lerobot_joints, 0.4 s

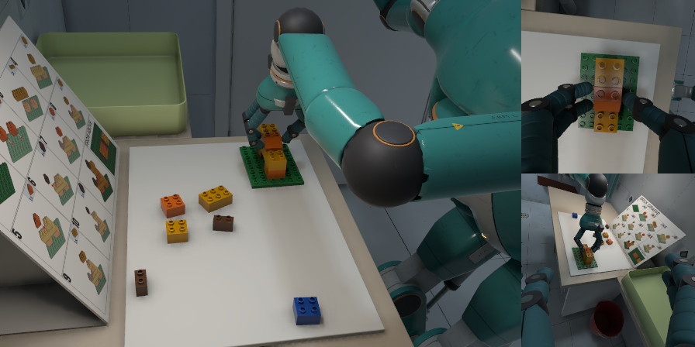R joints -5 60 87 121 -43 88 -145, 291 -392 303, 57 73 -38, 81 -40 42, 126, tips 0 -75 146, 12 74 147, -12 74 147. L joints 114 29 -68 100 -94 79 -87, 421 -139 73, 1 -30 -95, -100 4 -2, 34, tips 0 26 145, 12 -26 146, -12 -26 146. Torso joints 356. Base. Camera 695 657 586, -25 -78 -58, -96 26 6
{"right_j1.pos": -4.7, "right_j2.pos": 60.2, "right_j3.pos": 87.1, "right_j4.pos": 120.6, "right_j5.pos": -43.2, "right_j6.pos": 88.3, "right_j7.pos": -144.6, "right_grip.pos": 100, "right_thumb_x.pos": 0.0, "right_thumb_y.pos": -74.9, "right_thumb_z.pos": 145.6, "right_index_x.pos": 11.5, "right_index_y.pos": 73.6, "right_index_z.pos": 146.7, "right_middle_x.pos": -11.5, "right_middle_y.pos": 73.6, "right_middle_z.pos": 146.7, "left_j1.pos": 113.9, "left_j2.pos": 28.7, "left_j3.pos": -67.7, "left_j4.pos": 99.6, "left_j5.pos": -93.8, "left_j6.pos": 79.3, "left_j7.pos": -87.4, "left_grip.pos": 27, "left_thumb_x.pos": 0.0, "left_thumb_y.pos": 25.6, "left_thumb_z.pos": 144.9, "left_index_x.pos": 11.5, "left_index_y.pos": -26.0, "left_index_z.pos": 146.3, "left_middle_x.pos": -11.5, "left_middle_y.pos": -25.9, "left_middle_z.pos": 146.3, "t1.pos": 355.8, "forward.pos": 0.0, "left.pos": 0.0, "turn_left.pos": 0.0}

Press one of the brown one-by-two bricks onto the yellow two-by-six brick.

{"right_j1.pos": -4.7, "right_j2.pos": 60.2, "right_j3.pos": 87.1, "right_j4.pos": 120.6, "right_j5.pos": -43.2, "right_j6.pos": 88.3, "right_j7.pos": -144.5, "right_grip.pos": 100, "right_thumb_x.pos": 0.0, "right_thumb_y.pos": -74.9, "right_thumb_z.pos": 145.6, "right_index_x.pos": 11.5, "right_index_y.pos": 73.6, "right_index_z.pos": 146.8, "right_middle_x.pos": -11.5, "right_middle_y.pos": 73.6, "right_middle_z.pos": 146.8, "left_j1.pos": 114.9, "left_j2.pos": 33.1, "left_j3.pos": -66.1, "left_j4.pos": 101.6, "left_j5.pos": -93.4, "left_j6.pos": 81.0, "left_j7.pos": -79.8, "left_grip.pos": 31, "left_thumb_x.pos": 0.0, "left_thumb_y.pos": 28.3, "left_thumb_z.pos": 144.9, "left_index_x.pos": 11.5, "left_index_y.pos": -27.6, "left_index_z.pos": 146.3, "left_middle_x.pos": -11.5, "left_middle_y.pos": -27.3, "left_middle_z.pos": 146.3, "t1.pos": 355.8, "forward.pos": 0.0, "left.pos": 0.0, "turn_left.pos": 0.0}
